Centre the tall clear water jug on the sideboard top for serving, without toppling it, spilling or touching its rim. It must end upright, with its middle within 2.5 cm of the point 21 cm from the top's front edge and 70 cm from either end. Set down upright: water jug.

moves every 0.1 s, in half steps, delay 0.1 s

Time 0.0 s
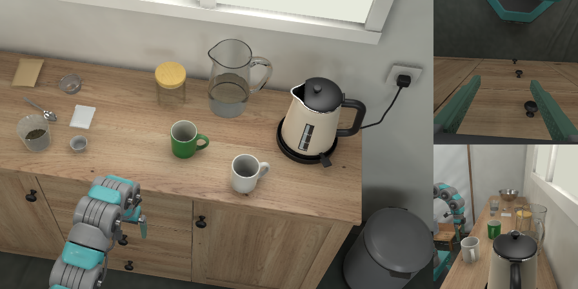C557 R455867407500600500402500520080e437797350

hold
R501496499
R501484499e500484500
R500470500e500468500
R501458501e501458501
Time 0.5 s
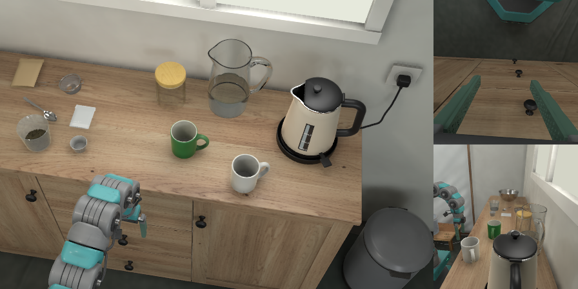C557 R455864407500600500402500520080e437796350

R503448500e501456501
R501450499e500458500
R501458499e499460499
R500458500e500460500
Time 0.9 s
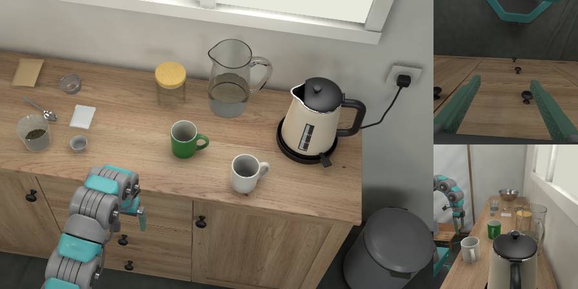C557 R455853407500600500402500520080e437784350

R500458500e500460500
R501460499e500460500
R501460499e500460500
R501462499e500460500
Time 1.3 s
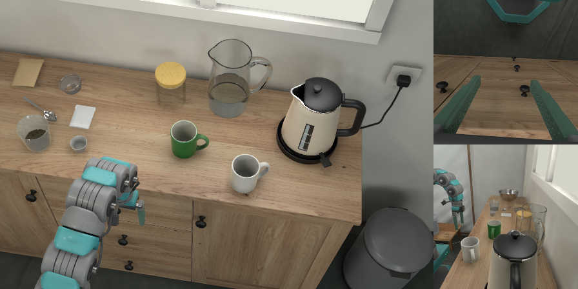C557 R455843407500600500402500520080e437775350

R501464499e500460500
R501470499e500462500
R500484500e500476500
hold
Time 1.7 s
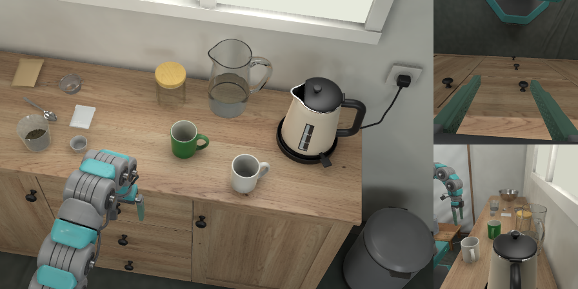C557 R455837407500600500402500520080e437767350

hold
R501498499
hold
R501498499500500500463
R504498501503500500500
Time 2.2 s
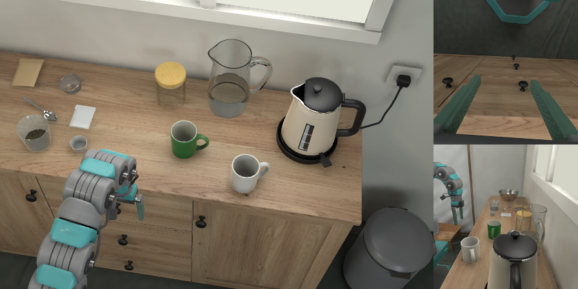C557 R455837407500600500402500520080e437767350

R507496507507500501500
R513490512513500501500
R522486520520500499500
R536480532528502499500
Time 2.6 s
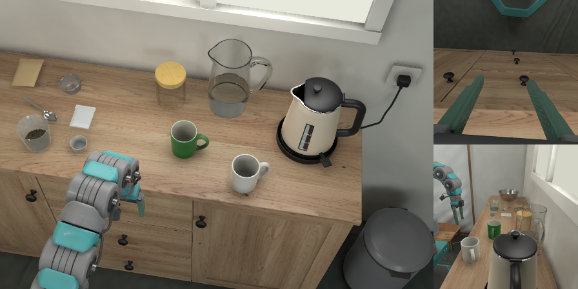C557 R458836410500600509402498520061e440767347

R549470544535502500500
R562464551538500499500
R575458557540500498500
R582454558538500497500
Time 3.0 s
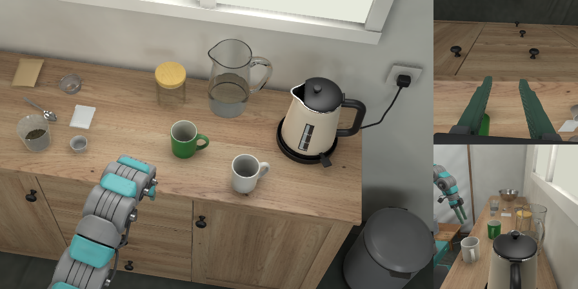C557 R469830420500595532402493520043e446768342

R587454559535500497500
R589454559532500497500
R591454558530502497500
R589454556528502496500
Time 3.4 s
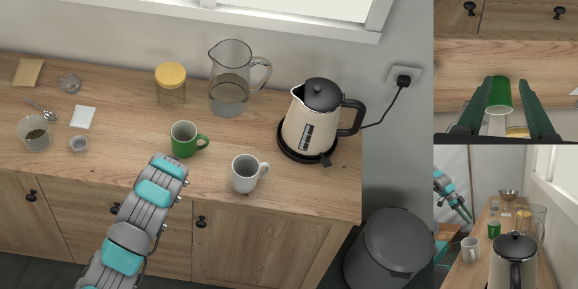C557 R490819434501583556402490517043e462772342

R589452556528500496500
R589452556527500497500
R589454556527502497500
R588452558528502496500
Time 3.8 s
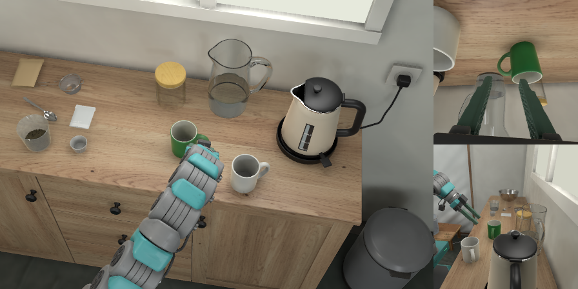C557 R510809447502571571402488515043e475776350

R588452561529502494500
R587454565532504494500
R583456569534506495500
R578458575535508494500
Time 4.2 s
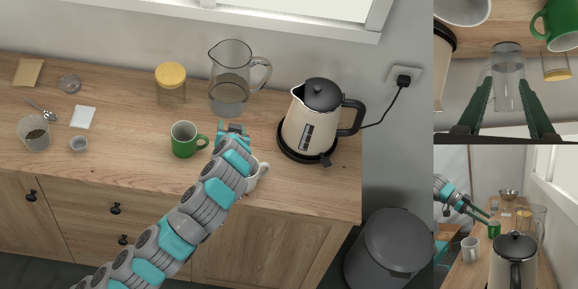C557 R529800461505554584402487514043e485785363

R571462580536510492500
R562466577539512492500
R553470575539514492500
R540478566532514494500
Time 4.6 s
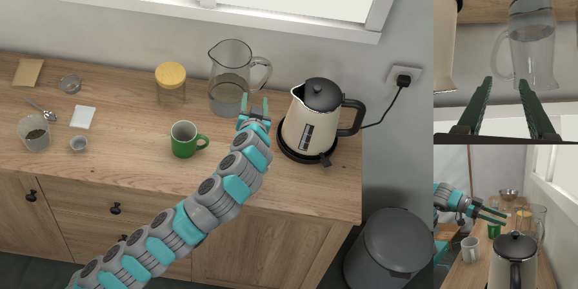C557 R543793478514529595402487518043e490796377

R530482557527512494500
R522484539522510496500
R513490525515506498500
R502492513508502497500
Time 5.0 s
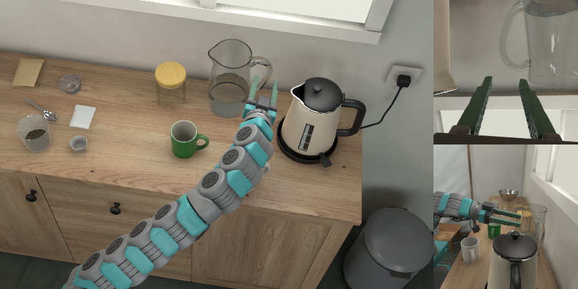C557 R549790487520514597403487522043e490802383

hold
hold
R499496499
hold
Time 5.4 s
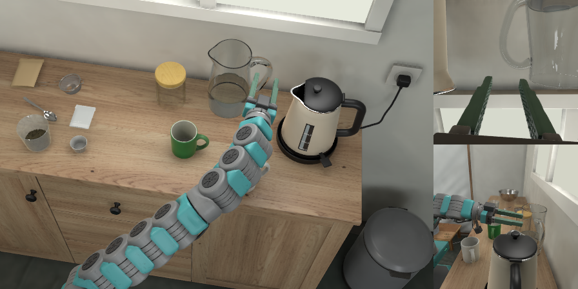C557 R549790488521513597403487522043e490802383

R500502503
R502508510
R504518522
R507530534
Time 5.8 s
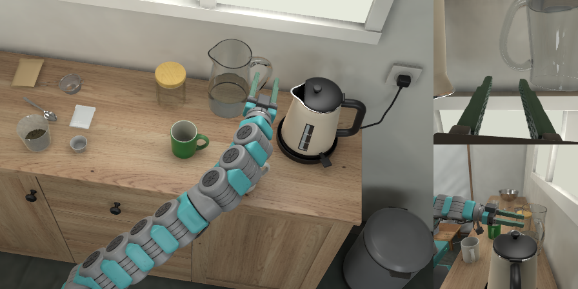C557 R549793491521513597403487523043e490805387

R511536542
R512538546
R511530548
R508518548
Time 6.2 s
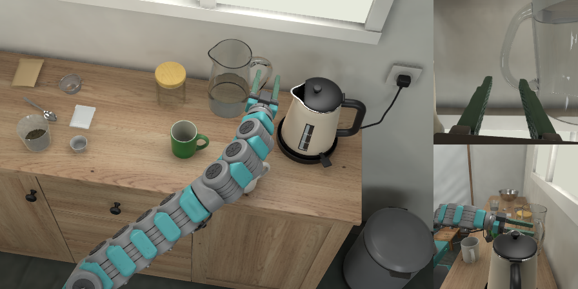C557 R552801502521513597403488523043e493814398

R509508546
R511504548
R508502539
R504506528
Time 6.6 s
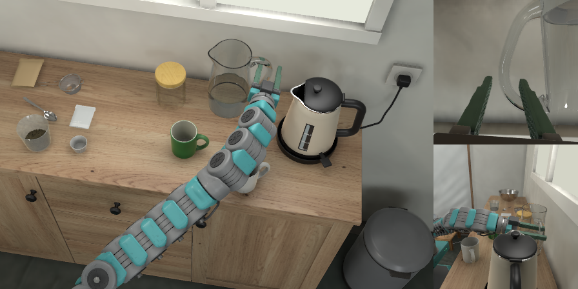C557 R554803512521513597403487523043e498820407

R501498514
hold
R499498499
hold
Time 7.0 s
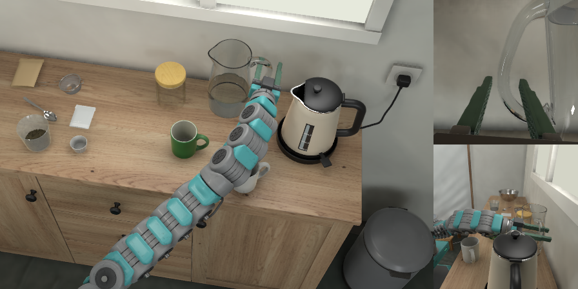C557 R555803514521513597403487523043e500821408

hold
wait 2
R494494497
hold
hold
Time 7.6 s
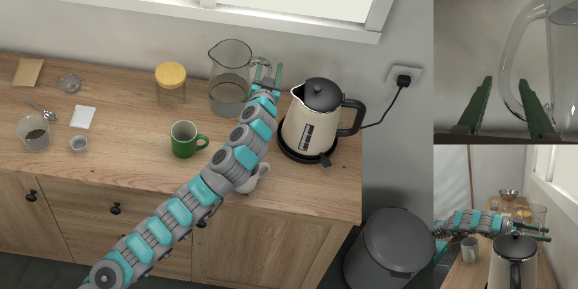C557 R554803514521513597403487522043e499821408

R499498499
hold
hold
R496492499
R492486500
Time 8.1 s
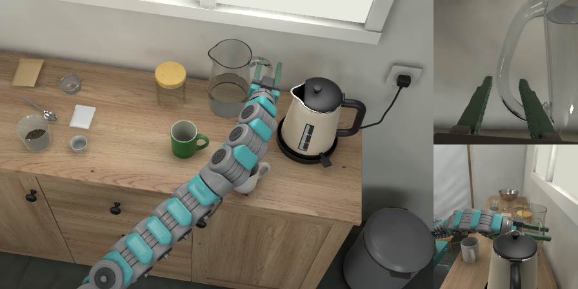C557 R554803514521513597403487523043e499820408

R490484502
R490484502
R492486500
hold
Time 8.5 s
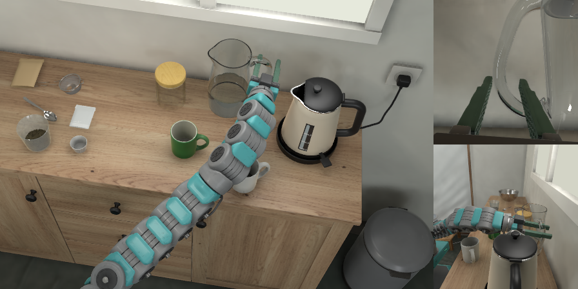C557 R553801515521513597403488523043e499819408

R496492496501500501460
R496494496500500503460
R494494497499500501460
R496494496500500500460
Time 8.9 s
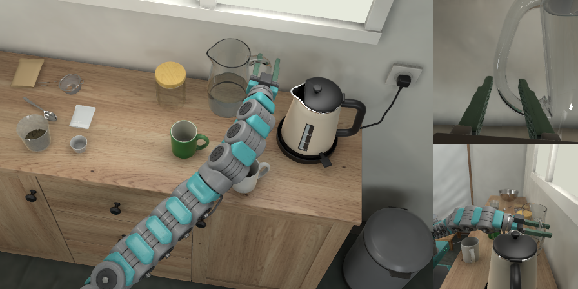C557 R553800515521513597403488522035e499819408

hold
hold
R496492496
hold
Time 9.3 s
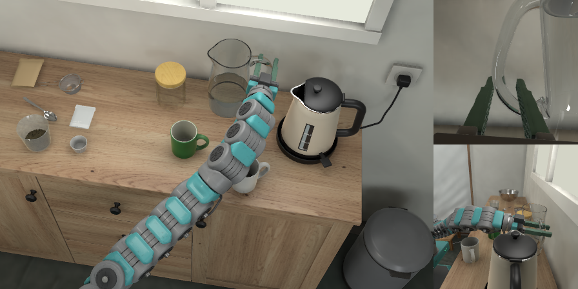C557 R553800515521512597403489522033e499819408

hold
hold
hold
hold
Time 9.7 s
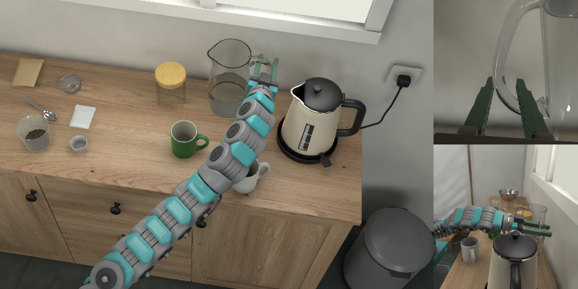C557 R553800515521512597403489522033e499819408

hold
hold
hold
hold
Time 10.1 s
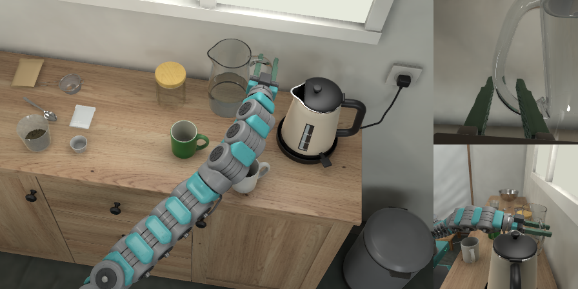C557 R553800515521512597403489522033e499819408

hold
hold
hold
hold
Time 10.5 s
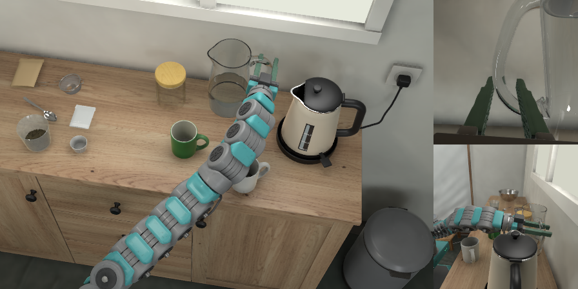C557 R553800515521512597403489522033e499819408

hold
hold
hold
hold
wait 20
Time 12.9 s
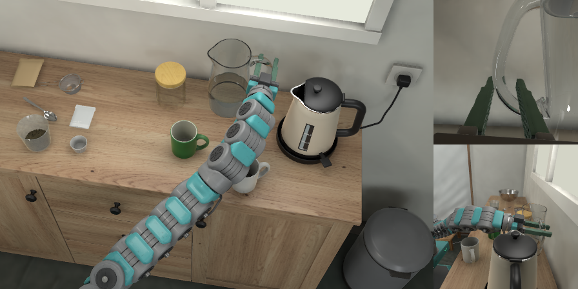C557 R553800515521512597403489522033e499819408

hold
hold
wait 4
R496492496500500506500
R495488493500500508500
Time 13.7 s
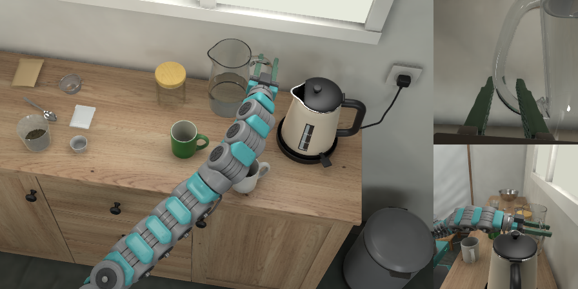C557 R553800515521513597403489522033e499819408

R492482488502500513500
R490472481504502517500
R486460468502502518500
R481448453
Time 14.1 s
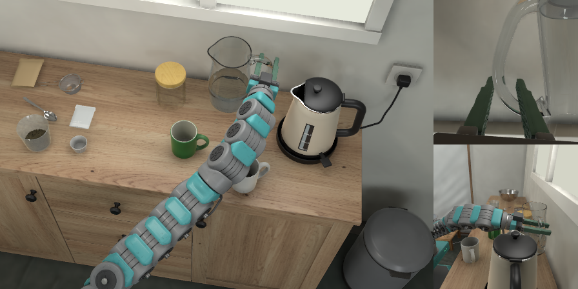C557 R552797513522513597404487523033e498813405

R479440443
R483450447
R487460461
R490474475
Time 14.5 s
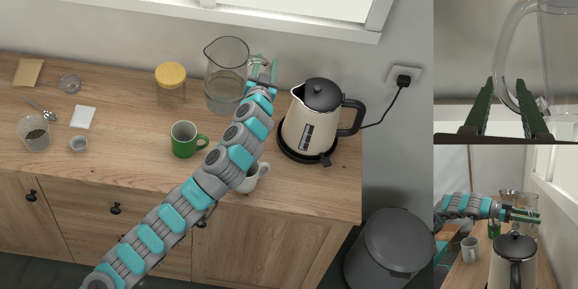C557 R549787502521513597404486523033e495802395

R492482488
R495488493
hold
hold
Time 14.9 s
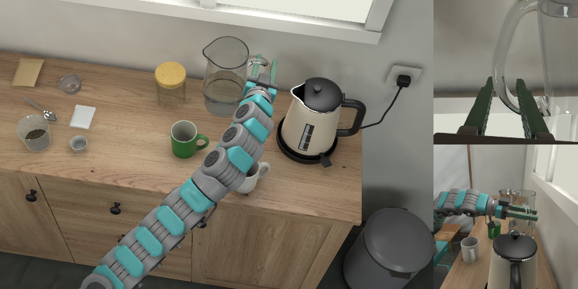C557 R549785501521513597404486523033e494801394

hold
hold
hold
hold
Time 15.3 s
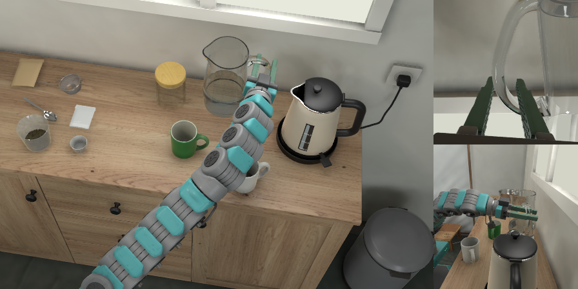C557 R549785501521513597404486523033e494801394

hold
hold
hold
hold
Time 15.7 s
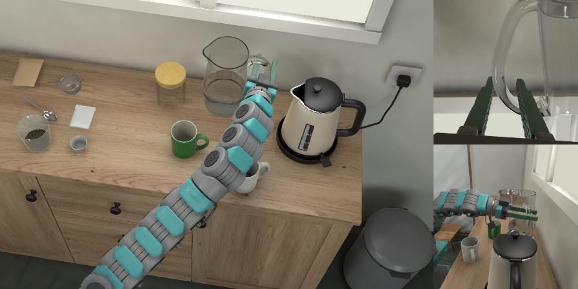C557 R549785501521513597404486523033e494801394

hold
hold
hold
hold
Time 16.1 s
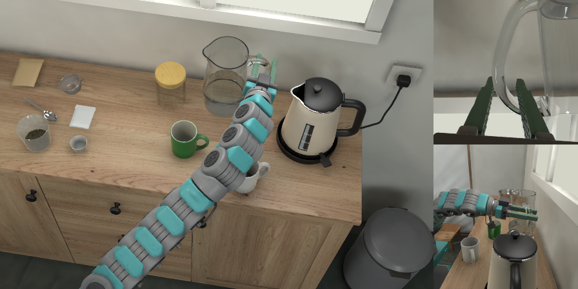C557 R549785501521513597404486523033e494801394

hold
hold
hold
hold
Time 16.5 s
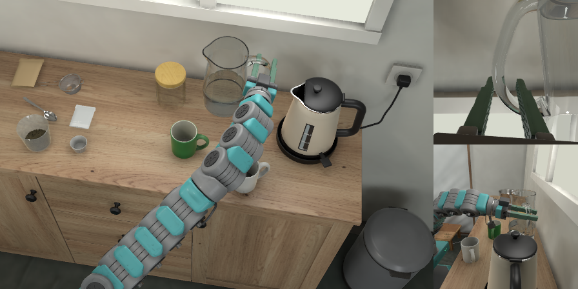C557 R549785501521513597404486523033e494801394

hold
hold
hold
hold
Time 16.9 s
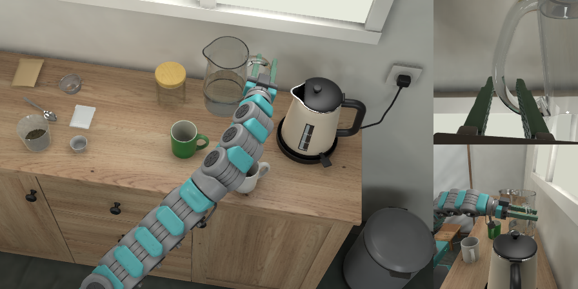C557 R549785501521513597404486523033e494801394

hold
hold
hold
hold
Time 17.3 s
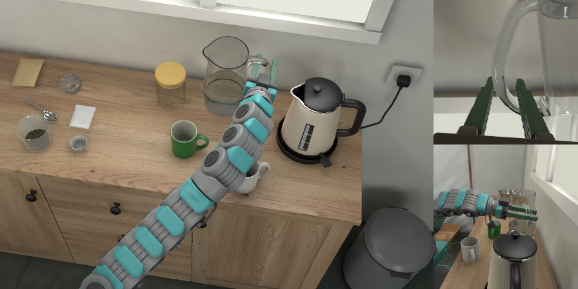C557 R549785501521513597404486523033e494801394

hold
hold
hold
hold
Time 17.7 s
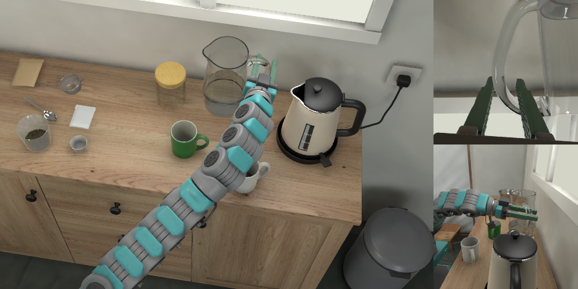C557 R549785501521513597404486523033e494801394

hold
hold
hold
hold
